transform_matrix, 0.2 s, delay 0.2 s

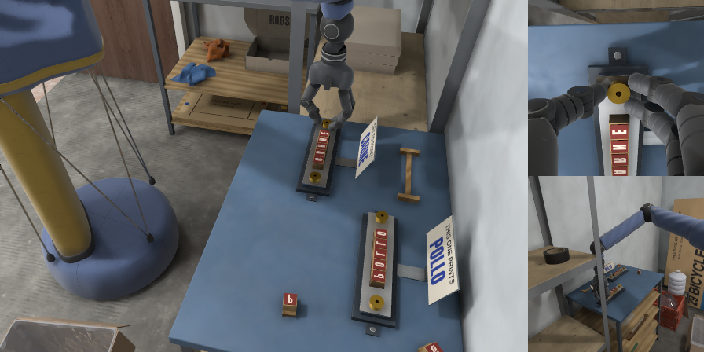R 622 -593 50, 0 0 -100, 68 -73 0, 22, tips 0 -22 176, 15 23 178, -15 21 177. Base. Camera 34 -1345 761, 33 63 -70, 88 -47 -1
matrix: 0.729 0.684 -0.004 0.622 0.684 -0.729 -0.004 -0.593 -0.006 0.000 -1.000 0.050; gripper: 0.022; thumb: 0.000 -0.022 0.176; index: 0.015 0.023 0.178; middle: -0.015 0.021 0.177
base: 0.000 0.000 0.000

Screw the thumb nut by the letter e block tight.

matrix: 0.279 0.960 -0.003 0.622 0.960 -0.279 -0.003 -0.593 -0.004 -0.002 -1.000 0.064; gripper: 0.023; thumb: 0.000 -0.023 0.175; middle: -0.015 0.021 0.176
